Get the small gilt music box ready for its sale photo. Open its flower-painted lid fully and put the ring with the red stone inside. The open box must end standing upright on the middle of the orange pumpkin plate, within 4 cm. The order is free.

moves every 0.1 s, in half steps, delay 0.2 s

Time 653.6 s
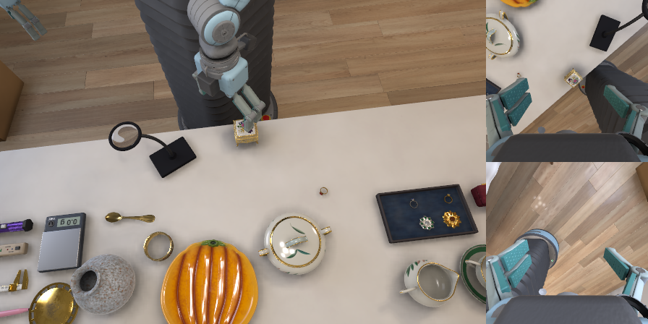C566 R329673443500600500422500563120e369633484 L486641344500600500422500562120e522543370

hold
L502502501
L505508504
L512518508502502501500
L520528515504506501500
L529540520505508504500
L536552526505508504500
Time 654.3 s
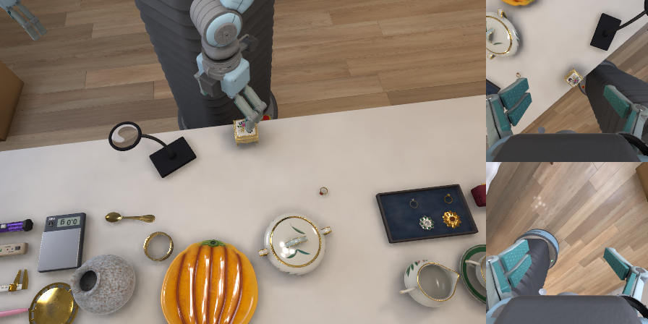C566 R329673443500600500422500563120e369633484 L487643345500600501422499563120e523544370

L537564535505510504500
L534572545504510506500
L531578552503510509500
L525582559500510513500
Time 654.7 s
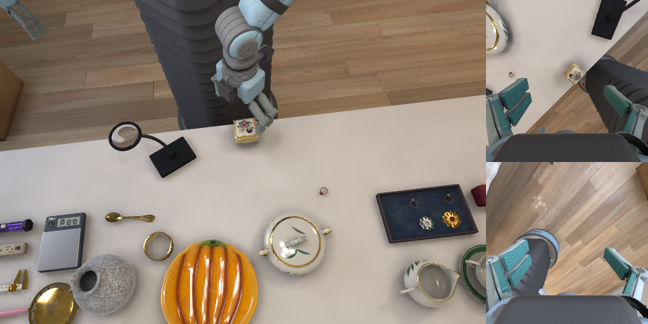C566 R329673443500600500422500563120e369633484 L494654351497600504427495568120e535556370

L517584564498508514500
L507582570495506515500e564614563
L494574570491504516500
L482566568488500517500
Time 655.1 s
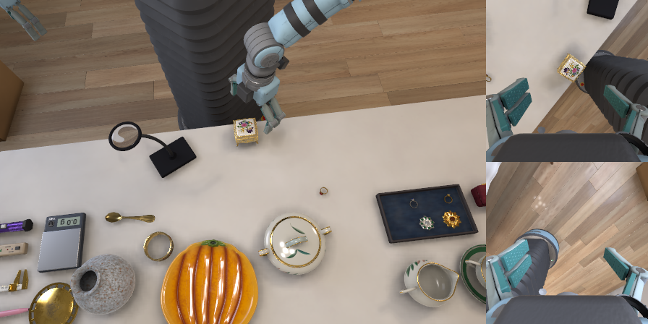C566 R329673443500600500422500563120e369633484 L499671362488599506432488573120e551578377

L473558565484494518500
L469544557482488517500
L467532550478482516500
L467522542476478515500
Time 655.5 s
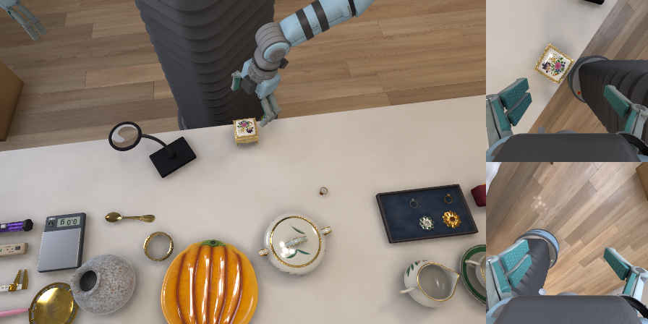C566 R329673443500600500422500563120e369633484 L497684375477597499435485574120e561604397

L470510532477476512500
L475502524479474508500
L484496518482472505500
L489492513482472503500
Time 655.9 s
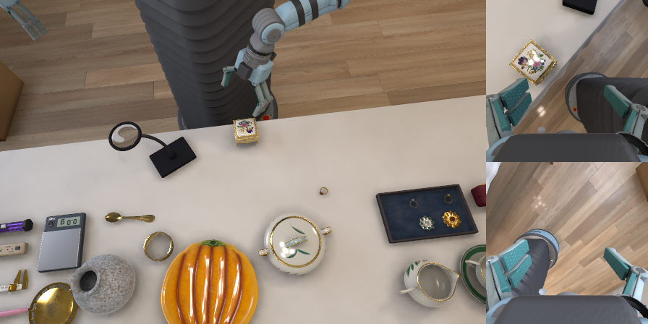C566 R329673443500600500422500563120e369633484 L489691385468592478425490566120e560621423

L497488510485472501500
L502488507485474499500
L505488504488478498500
L505492504492484498500
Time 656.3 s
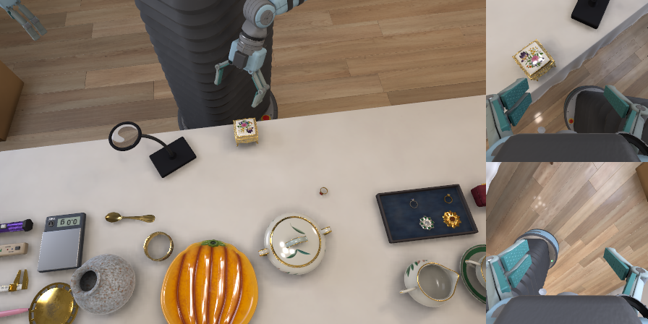C566 R329673443500600500422500563120e369633484 L487689388472587460414496551120e552629445

L504494501496488499500
L502496501
L502498501498498499500
hold
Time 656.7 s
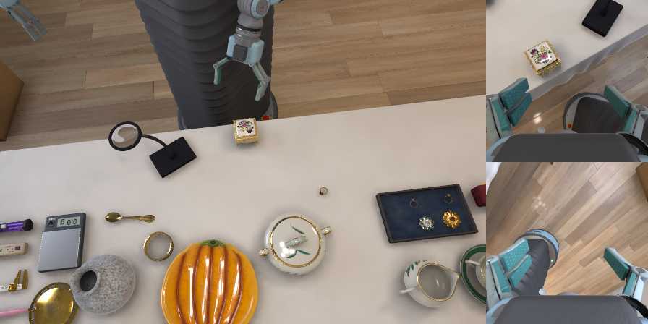C566 R329673443500600500422500563120e369633484 L488687389479585452408499540120e546631456

hold
hold
L498500499500500500465
hold
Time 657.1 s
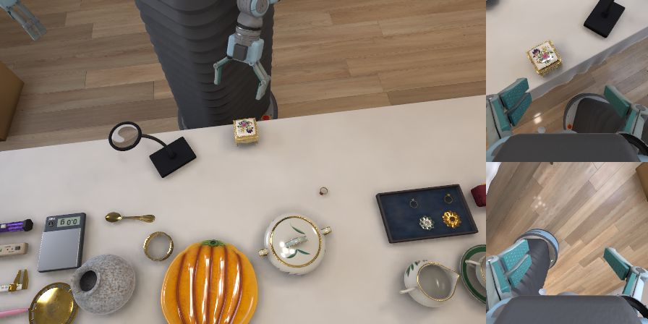C566 R329673443500600500422500563120e369633484 L488687389479585451408500539120e545631457

hold
hold
hold
hold
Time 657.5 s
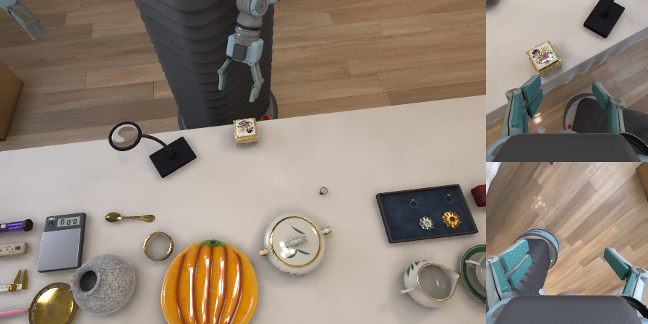C566 R329673443500600500422500563120e369633484 L488687389479585451408500539085e544631457

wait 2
L500520494492496504460
L499542489483490507460
L500552487477486507460
L500554487476486509462
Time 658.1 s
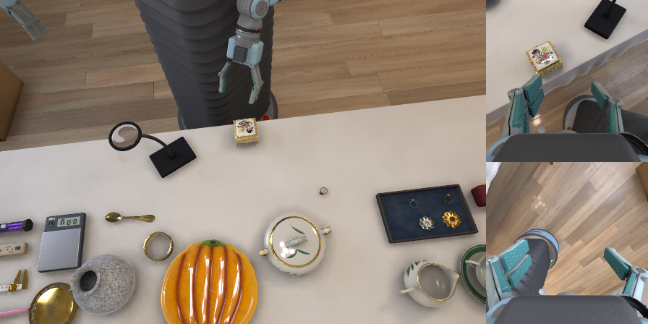C566 R329673443500600500422500563120e369633484 L488690388479583448407500537081e544631458

L499548485481490506500
L500540481488494504500
L503522478
L505506478
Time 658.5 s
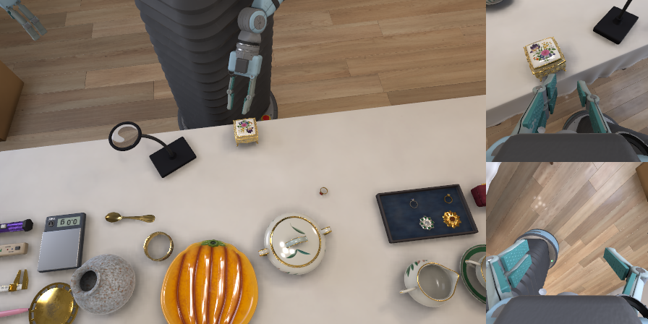C566 R329673443500600500422500563120e369633484 L488700385480573434404500529036e536634464

L503490484
L501480492
L501472492
L502466488501500498500
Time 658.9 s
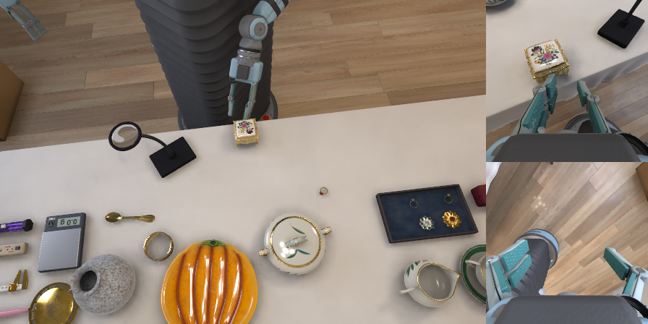C566 R329673443500600500422500563120e369633484 L488701381480572434404500529037e536636460

L503460478509500497500
L503456472519500494500
L504454463528500492500
L504456455533500490500
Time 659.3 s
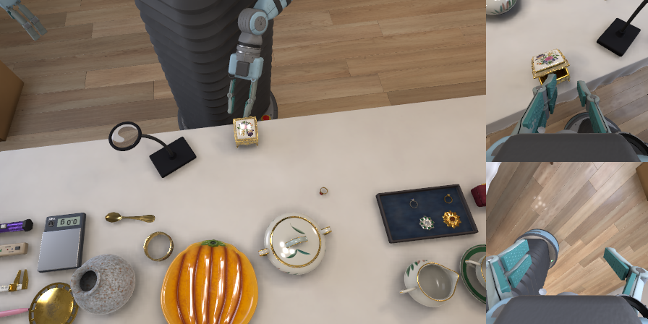C566 R329673443500600500422500563120e369633484 L489693378481575437404500528036e540635457

L505464447535500490500
L506472443533500488500
L508482450531500489500
L506488462526500492500
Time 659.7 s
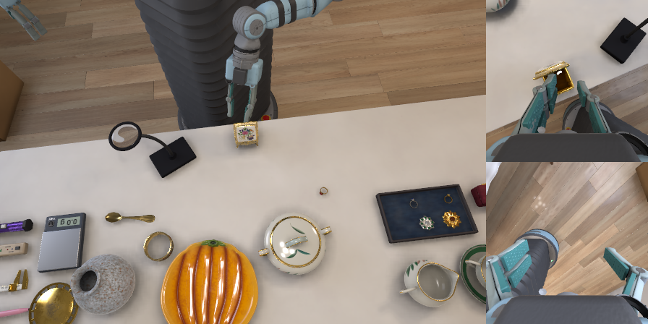C566 R329673443500600500422500563120e369633484 L490685369486589456404499529037e549634429

L503492478516500495500
hold
hold
hold
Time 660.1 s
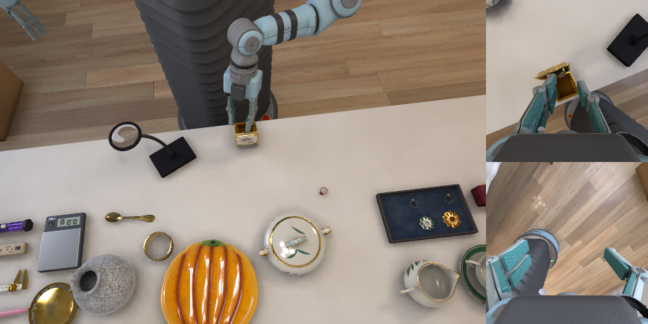C566 R329673443500600500422500563120e369633484 L490683362491595470404500529037e548631409

L501500534505500497500
L508498559512502496500
L535500535521510494500
L568504493528518490500
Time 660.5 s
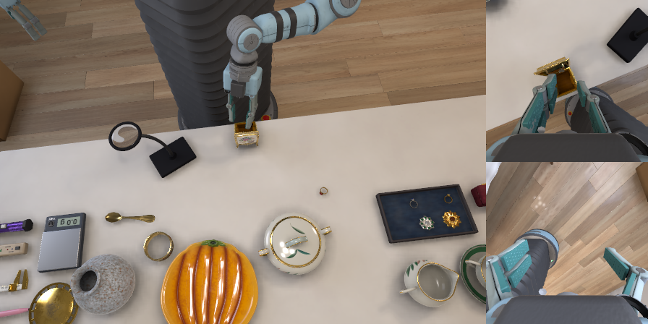C566 R329673443500600500422500563120e369633484 L491683366492596473404500529036e548631410

L590506458531520489500
L593504442527516490500
L590502431520512492500
L583500426513510494500
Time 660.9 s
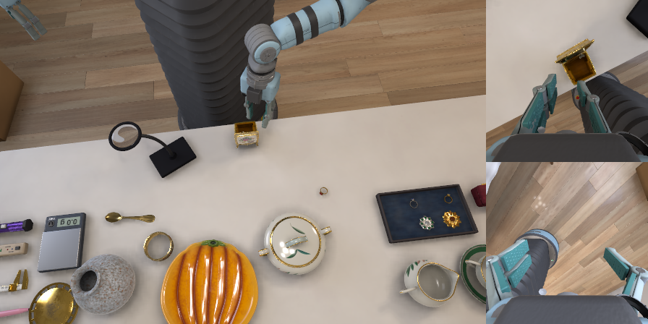C566 R329673443500600500422500563120e369633484 L505684364496600492408500540037e557612397

L580498423
L577498420501502496500
L576502415
L574504417
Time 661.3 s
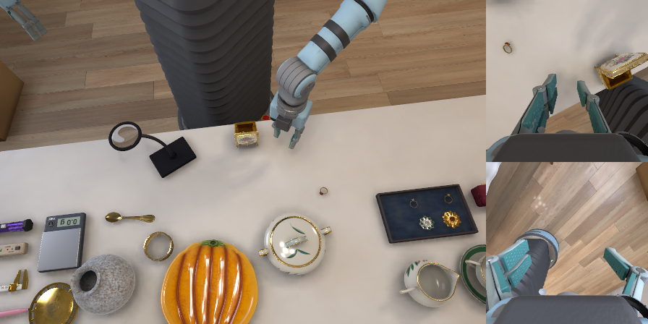C566 R329673443500600500422500563120e369633484 L522684348499600500411499545037e557596387

L573506419
L570506420
L558506433
L545506447
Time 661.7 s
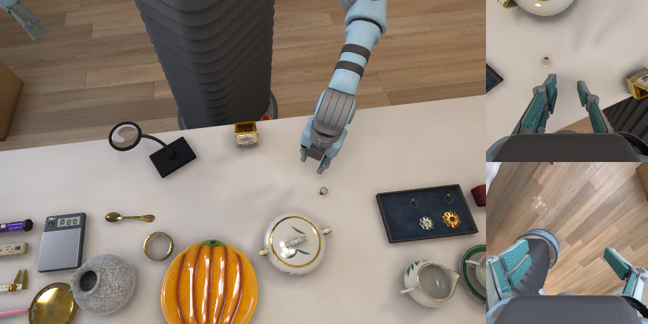C566 R329673443500600500422500563120e369633484 L538684330499600501411498545036e553606386

L524506470
hold
hold
hold
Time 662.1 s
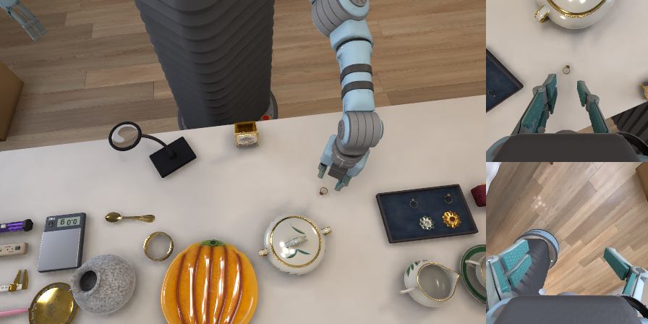C566 R329673443500600500422500563120e369633484 L546684321499600500411499545037e542612379

L498500499500500500500
hold
R500504500 L498506499
R500518500e500518500 L499520502e502518501
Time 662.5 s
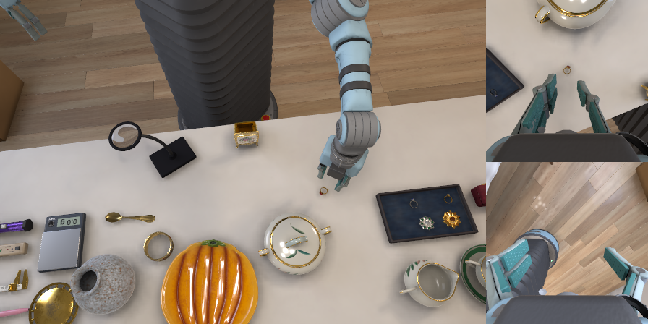C566 R329673443500600500422500563120e369633484 L546685321500600500411500545037e541613379

R500536500e500536500 L500534500e504536501
R502548501e500550500 L500546500e502548501
R500546500e500548500 L501546498e500548500
R500540500e498544499 L500542500e502544501
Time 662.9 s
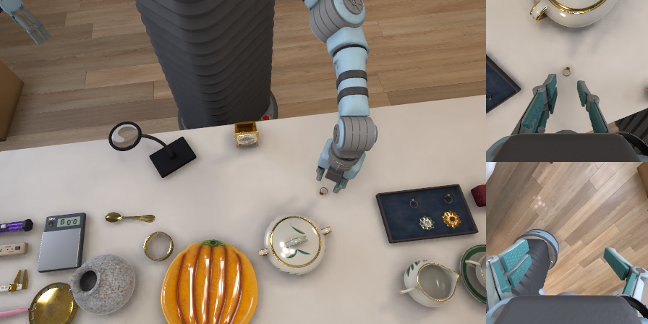C566 R329678443500600500422500563120e369637484 L546690321500600500411500545037e541617379

R500526500e498532499 L500528500e504530501
hold
hold
R499500502
